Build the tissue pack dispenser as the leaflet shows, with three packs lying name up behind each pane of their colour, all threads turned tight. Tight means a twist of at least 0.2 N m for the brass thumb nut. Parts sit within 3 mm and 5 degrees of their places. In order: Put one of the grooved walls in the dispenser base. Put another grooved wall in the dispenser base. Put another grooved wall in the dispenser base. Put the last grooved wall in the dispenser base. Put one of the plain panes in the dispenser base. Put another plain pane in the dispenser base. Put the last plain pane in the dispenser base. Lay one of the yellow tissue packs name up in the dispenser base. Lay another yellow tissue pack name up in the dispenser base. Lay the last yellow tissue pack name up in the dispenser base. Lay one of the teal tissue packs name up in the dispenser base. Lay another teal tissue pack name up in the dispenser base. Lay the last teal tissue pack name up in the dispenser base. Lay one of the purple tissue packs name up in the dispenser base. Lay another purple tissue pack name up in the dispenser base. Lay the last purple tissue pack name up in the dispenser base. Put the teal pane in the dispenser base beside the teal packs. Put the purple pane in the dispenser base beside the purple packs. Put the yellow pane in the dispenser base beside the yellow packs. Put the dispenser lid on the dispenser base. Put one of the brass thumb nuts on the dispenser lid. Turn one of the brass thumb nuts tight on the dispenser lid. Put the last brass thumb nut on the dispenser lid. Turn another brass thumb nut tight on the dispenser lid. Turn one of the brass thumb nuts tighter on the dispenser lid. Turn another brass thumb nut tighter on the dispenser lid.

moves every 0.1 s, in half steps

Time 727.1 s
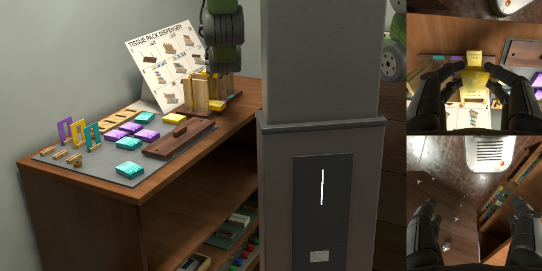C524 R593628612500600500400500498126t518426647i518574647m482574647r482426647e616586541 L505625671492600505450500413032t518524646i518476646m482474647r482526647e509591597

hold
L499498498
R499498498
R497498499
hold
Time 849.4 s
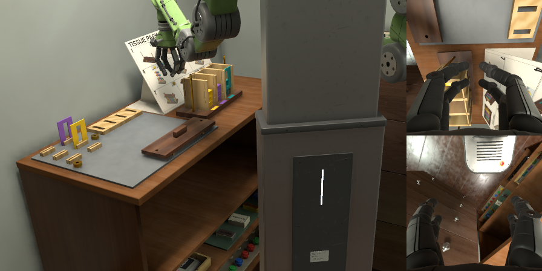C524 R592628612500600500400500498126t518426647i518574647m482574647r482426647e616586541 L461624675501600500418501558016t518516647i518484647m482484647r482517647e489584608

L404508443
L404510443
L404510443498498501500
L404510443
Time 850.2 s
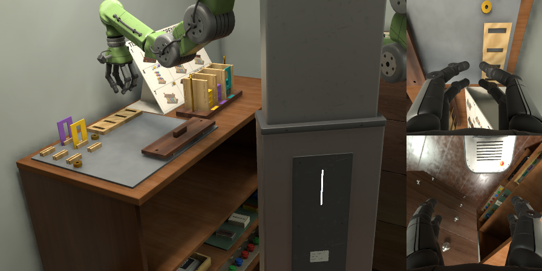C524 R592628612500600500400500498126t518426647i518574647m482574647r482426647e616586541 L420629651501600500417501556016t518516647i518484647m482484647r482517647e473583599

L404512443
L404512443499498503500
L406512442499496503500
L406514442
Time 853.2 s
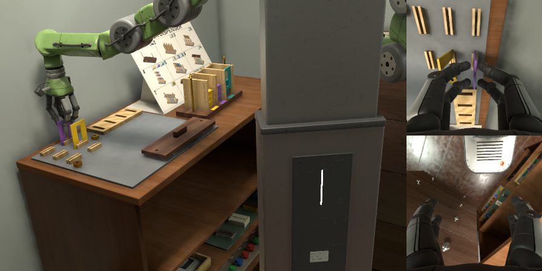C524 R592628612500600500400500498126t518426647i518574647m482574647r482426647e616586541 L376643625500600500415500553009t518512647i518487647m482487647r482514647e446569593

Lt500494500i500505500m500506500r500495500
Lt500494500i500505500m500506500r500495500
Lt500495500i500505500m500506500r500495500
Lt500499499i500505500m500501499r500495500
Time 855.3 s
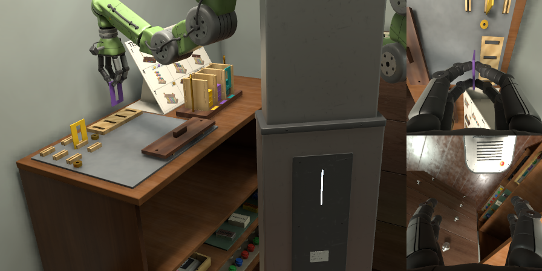C524 R592628612500600500400500498126t518426647i518574647m482574647r482426647e616586541 L418619646499600500415499552000t518505647i518492646m482493647r482507646e474581597

L601472559
L600472557
L599472556
L599472556
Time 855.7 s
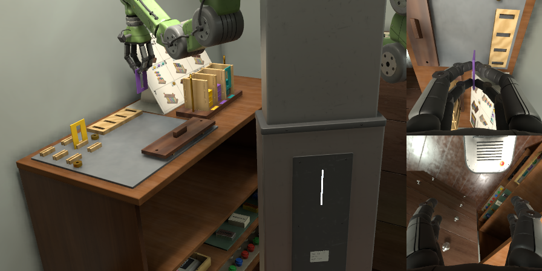C524 R592628612500600500400500498126t518426647i518574647m482574647r482426647e616586541 L441613660499600500414499551000t518505647i518492646m482493647r482507646e483578601

L601474555
L601476555
L602476552
L603478549
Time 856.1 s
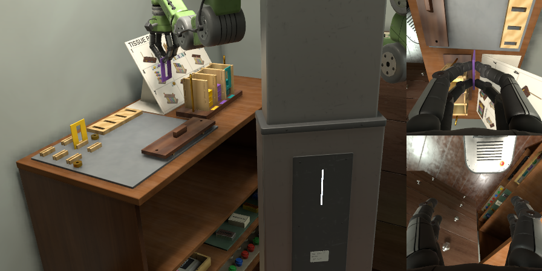C524 R592628612500600500400500498126t518426647i518574647m482574647r482426647e616586541 L459609671499600500414500551000t518505647i518492646m482493647r482507646e491573606

L604478547502498499500i500529482
L607480545
L608482542
L607488540
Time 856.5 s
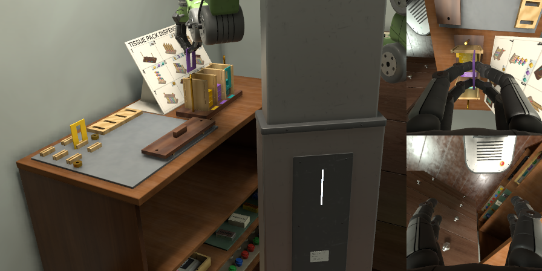C524 R592628612500600500400500498126t518426647i518574647m482574647r482426647e616586541 L484604682499600500414499551000t518505647i518492646m482493647r482507646e499570612

L605492540
L592500532
L574510523
L542520513
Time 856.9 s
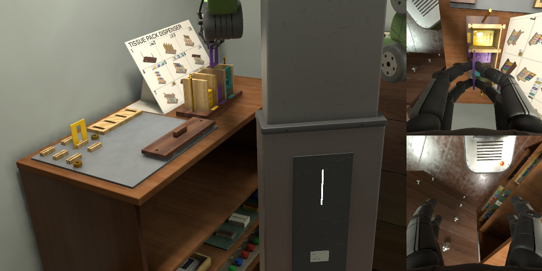C524 R592629612500600500400500498126t518426647i518574647m482574647r482426647e616586541 L504605690499600500414499551000t518506647i518492646m482493647r482507646e507570618

L515524504
L501516497
Le498464487
Le499460489
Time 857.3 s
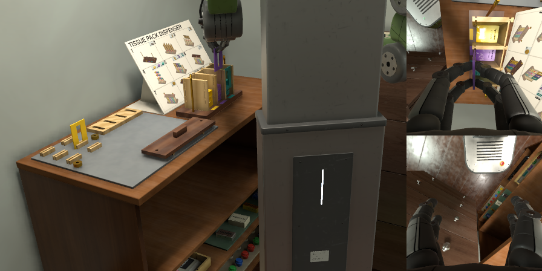C524 R592628612500600500400500498126t518426647i518574647m482574647r482426647e616586541 L506608691500600500414500551000t518506647i518492646m482493647r482507646e507573618

hold
hold
hold
L499500498
hold
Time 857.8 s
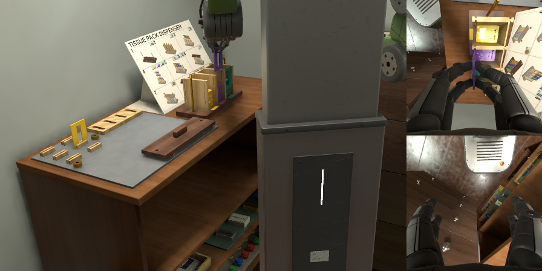C524 R592628612500600500400500498126t518426647i518574647m482574647r482426647e616586541 L506608691500600500414500551000t518506647i518492646m482493647r482507646e507573618

hold
hold
L496500497499502498500
L494502496498504496500
L494504496498504496500
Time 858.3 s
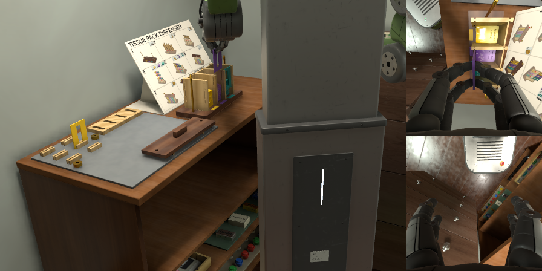C524 R592628612500600500400500498126t518426647i518574647m482574647r482426647e616586541 L505609690501600499415501552000t518506647i518492646m482493647r482507646e507573618

L498506496e499498498
L498508496e501498497
L501508497e501500497
L501510497e502504499
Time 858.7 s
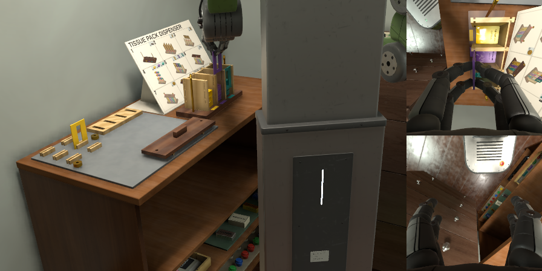C524 R592628612500600500400500498126t518426647i518574647m482574647r482426647e616586541 L505611690502600499415502553000t518505647i518492646m482493647r482507646e506573618

Re500502500 L501510497e501500497
hold
hold
L499506498
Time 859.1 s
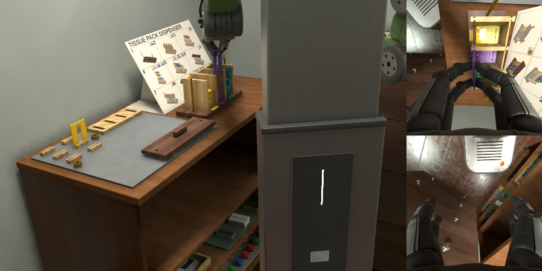C524 R593629612500600500400500498126t518426647i518574647m482574647r482426647e616586541 L505611690501600499415502553000t518505647i518492646m482493647r482507646e506572618

hold
hold
L500496496
L500488496
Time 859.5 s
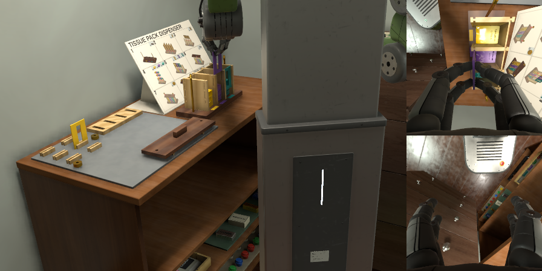C524 R592629612500600500400500498126t518426647i518574647m482574647r482426647e616586541 L505611690501600499415502553000t518505647i518492646m482493647r482507646e506572618

L501484497
L500482500
L502490499
L503494501
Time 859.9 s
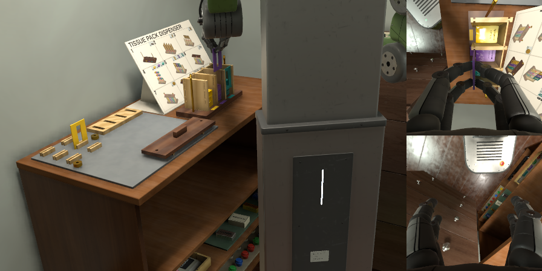C524 R592628612500600500400500498126t518426647i518574647m482574647r482426647e616586541 L505608691502600499415502553000t518505647i518492646m482493647r482507646e506570618

hold
hold
hold
L498502496502500499500
L499504494
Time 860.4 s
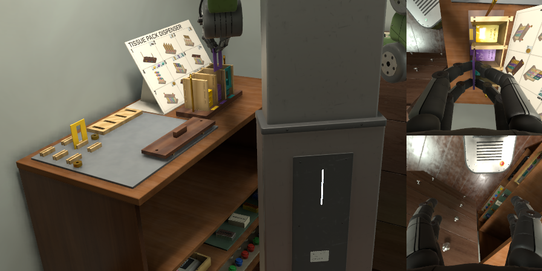C524 R592628612500600500400500498126t518426647i518574647m482574647r482426647e616586541 L505608691502600500415502553000t518505647i518492646m482493647r482507646e506570618

L499506494
L498506496e501500497
L499508498e501500497
L501510497e501504497
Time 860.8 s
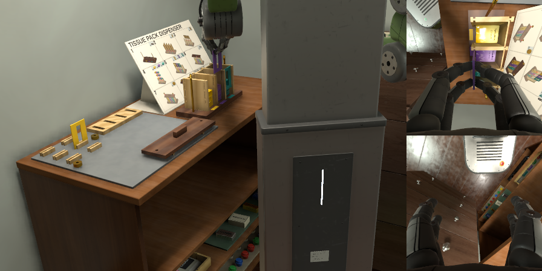C524 R592628612500600500400500498126t518426647i518574647m482574647r482426647e616586541 L505610690502600500415502553000t518505647i518492646m482493647r482507646e506571617

L501512497e502508499
L499510498e501506497
hold
hold
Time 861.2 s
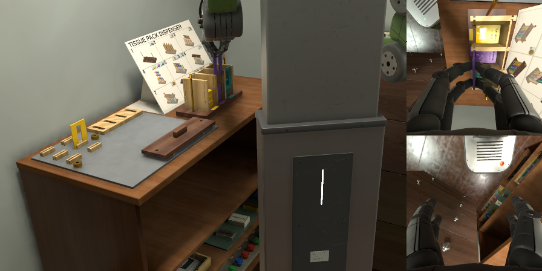C524 R592628612500600500400500498126t518426647i518574647m482574647r482426647e616586541 L505612690502600500415502553000t518505647i518492646m482493647r482507646e506572617

hold
Re497510504 L501512497
L501528497
L501548497
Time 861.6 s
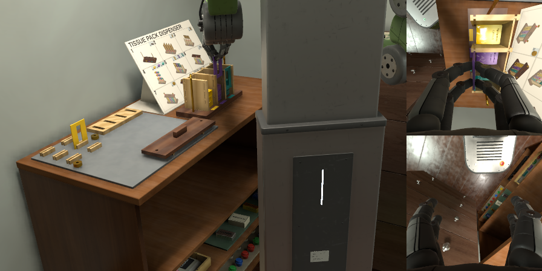C524 R592629612500600500400500498126t518426647i518574647m482574647r482426647e616588541 L505615690502600500415502553000t518505647i518492646m482493647r482507646e506574616

L500560500
L499570498
L501564497
L501546497
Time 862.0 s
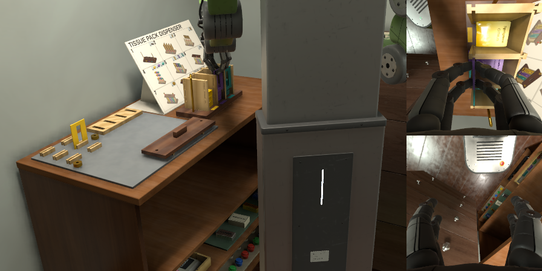C524 R592628612500600500400500498126t518426647i518574647m482574647r482426647e616587541 L505630690502600499415502553000t518505647i518492646m482493647r482507646e506581615

L501528497
L499512498
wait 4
Lt500485493i500523488m500523488r500480490
Lt500495498i500508497m500508497r500493497
Lt500501500i500499500m500499500r500501500
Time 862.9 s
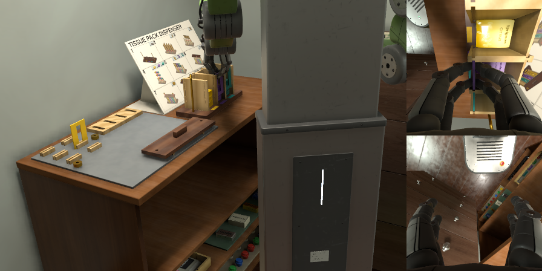C524 R592628612500600500400500498126t518426647i518574647m482574647r482426647e616587541 L505632690502600500415502553000t518507647i518491647m482492647r482508646e506582614

Li500499500m500499500
Lt500501499i500499499m500498499r500501499
Lt500502499i500498499m500498499r500502499
L501500497t500507500i500495500m500495500r500506500
Lt500510500i500491500m500493500r500510501
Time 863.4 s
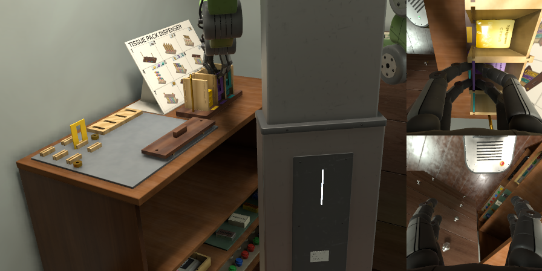C524 R592628612500600500400500498126t518426647i518574647m482574647r482426647e616587541 L505633690502600500415502553006t518510646i518488646m482489647r482510645e506582614

Lt500507500i500494500r500508501
Lt500503500i500498501m500497500r500504501
L499496498
L499482498i500501500
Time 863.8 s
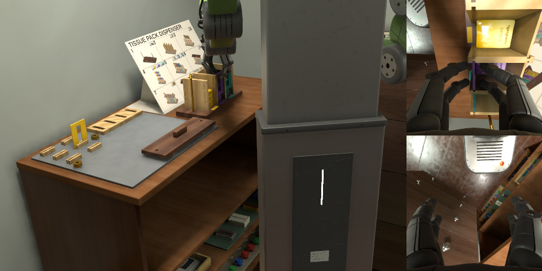C524 R592628612500600500400500498126t518426647i518574647m482574647r482426647e616587541 L505633690502600500415502553018t518517647i518482647m482484647r482518647e506582614

L496466497
L486448489r500499500
L469438478
L445442461500498500500
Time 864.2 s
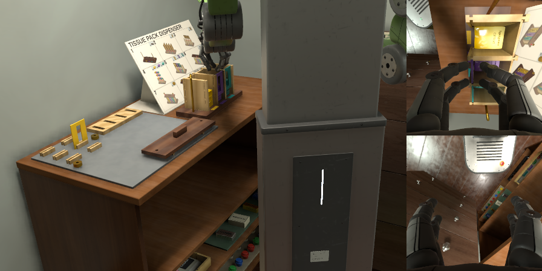C524 R592629612500600500400500498126t518426647i518574647m482574647r482426647e616587541 L502623688502600500415502553017t518517647i518483646m482484647r482517647e505580613

L422456447500496500500
L406470437
L403480434498498501500
L403490434
